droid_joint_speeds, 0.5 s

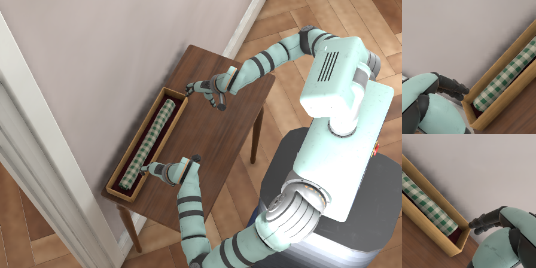R joints 37 43 -53 107 39 -83 90, 491 -161 137, 8 0 -100, 100 1 8, 81, tips 13 -11 103, 18 89 104, 3 89 105. L joints 32 40 -47 109 37 -87 87, 485 158 138, 9 0 -100, -100 -1 -9, 81, tips 12 11 103, 18 -89 104, 3 -90 105. Torso joints 303. Base. Camera 7 743 1797, 23 -42 -88, -90 -44 -2

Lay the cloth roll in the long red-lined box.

done
